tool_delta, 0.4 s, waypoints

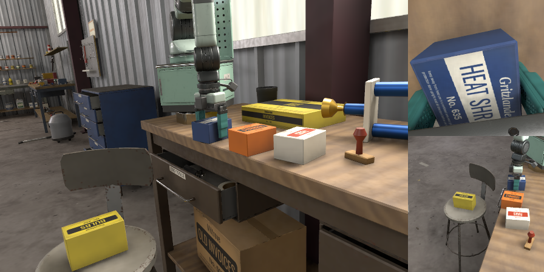R 9 218 938, 0 100 0, 65 0 -76, 88. Camera 1122, -2 24 97, 100 8 0

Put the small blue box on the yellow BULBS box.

R500500500500500500494
